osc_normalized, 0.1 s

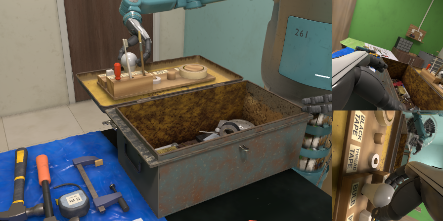R 498 -424 972, 74 23 -64, -33 94 -5, 60, tips 15 9 124, 22 84 125, 4 84 125. L 377 159 1005, 1 -92 -39, -99 4 -12, 96, tips 15 12 123, 21 -106 124, 4 -106 125. Base. Camera 1090 452 1321, -58 -68 -45, -77 64 2

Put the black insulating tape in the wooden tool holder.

[-0.042, -0.012, 0.047, 0.006, 0.002, 0.000, -0.26, 0.000, 0.000, 0.000, 0.000, 0.000, 0.000, 0.000, 0.000, 0.000, 0.000, 0.000, 0.000, 0.000, 0.000, 0.000, -1.00, 0.000, 0.000, 0.000, 0.000, 0.000, 0.000, 0.000, 0.000, 0.000, 0.000, 0.000, 0.000]
